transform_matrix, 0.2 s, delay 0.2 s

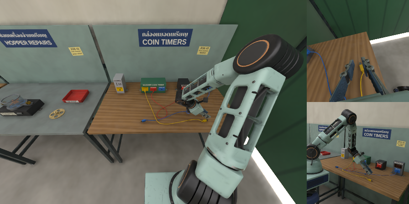R 445 -247 86, 7 -76 -64, -100 -8 -1, 29. Base. Camera 2 133 650, 71 -1 -70, -2 -100 0
matrix: 0.045 -0.997 0.067 0.445 -0.640 -0.080 -0.764 -0.247 0.767 -0.009 -0.642 0.086; gripper: 0.029
base: 0.000 0.000 0.000

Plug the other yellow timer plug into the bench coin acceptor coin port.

matrix: 0.068 -0.994 0.086 0.443 -0.639 -0.110 -0.761 -0.247 0.766 -0.003 -0.643 0.061
